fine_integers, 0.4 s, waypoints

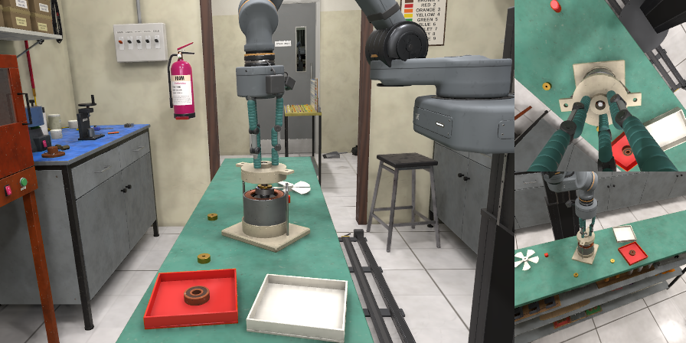R 494 6 1037, -1 -1 -100, -100 -1 1, 34. Base. Camera 458 898 1232, 5 -97 -24, -100 -5 -3
49425,584,103652,22272,-22007,-40,3427,0,0,0

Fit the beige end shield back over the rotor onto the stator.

49366,604,100852,22269,-22033,-26,2593,-1,-20,1
